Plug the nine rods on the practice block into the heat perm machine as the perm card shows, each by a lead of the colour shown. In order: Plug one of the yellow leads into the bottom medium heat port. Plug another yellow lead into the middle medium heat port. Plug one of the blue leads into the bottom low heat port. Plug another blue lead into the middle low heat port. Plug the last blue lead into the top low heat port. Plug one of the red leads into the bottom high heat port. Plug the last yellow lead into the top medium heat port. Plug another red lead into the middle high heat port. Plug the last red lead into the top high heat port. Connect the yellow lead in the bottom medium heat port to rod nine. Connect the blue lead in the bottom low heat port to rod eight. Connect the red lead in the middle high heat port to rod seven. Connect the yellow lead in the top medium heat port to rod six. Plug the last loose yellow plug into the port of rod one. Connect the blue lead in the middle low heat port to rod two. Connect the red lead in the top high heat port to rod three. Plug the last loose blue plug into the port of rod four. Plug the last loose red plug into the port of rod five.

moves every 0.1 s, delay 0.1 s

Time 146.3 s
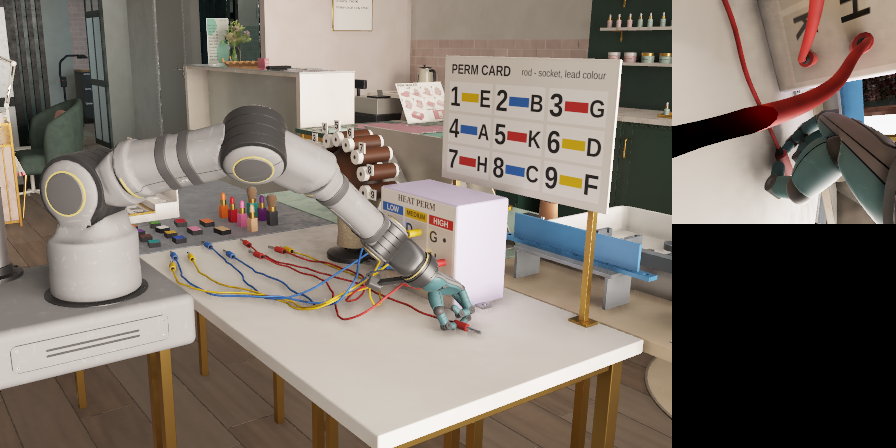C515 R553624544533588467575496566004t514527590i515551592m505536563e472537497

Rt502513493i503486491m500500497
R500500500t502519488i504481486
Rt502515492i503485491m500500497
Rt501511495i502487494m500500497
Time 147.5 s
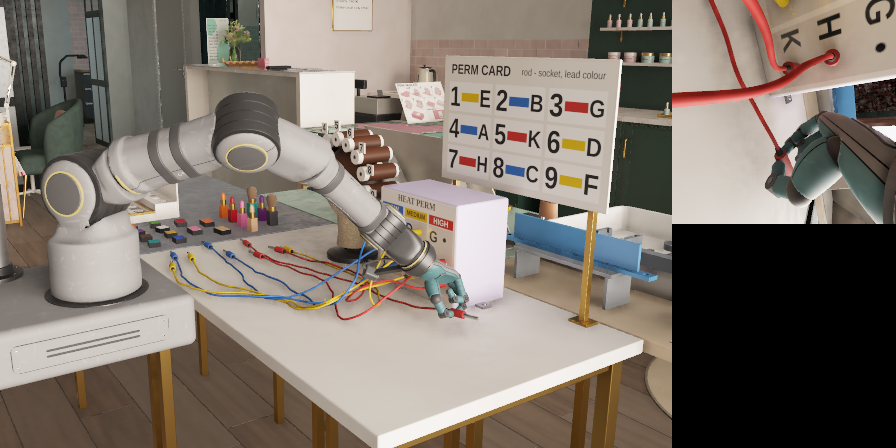C515 R551617543536588469568497573003t515527590i515548591m506537554e470532493

R484477497499476500500t501506497i501494497e482463503
R484477498499476499500t501507497i501493496e481456523
R484476500499476500500t500508497e481460525
R483476501499477500500t501509496i502492495e483469516
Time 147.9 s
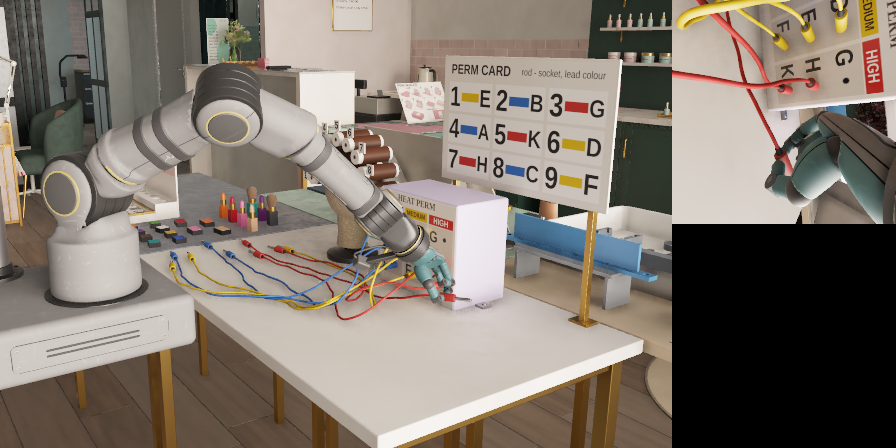C515 R546610542543588479546499589003t515527590i515548591m506538553e464521492

R480479502498477502500t501508497i502493496e485479504
R478482504498476503500t501506498i501494497e488486496
R480483507498476502500t501507497i501492496e490491493
R481483510499476501500t501508496i501491495e492494492
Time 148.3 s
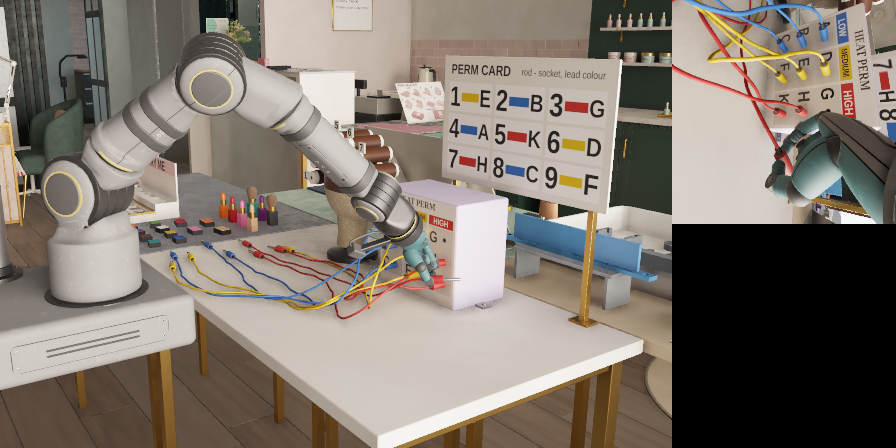C515 R541602544548587490522500598003t515527590i516548591m506538553e459513495

R481482511499476501500t501509496e494496492
R481482511499476501500e495497491
R482483512499476501500t501508497e497500491
R484484513499477500500e499502492
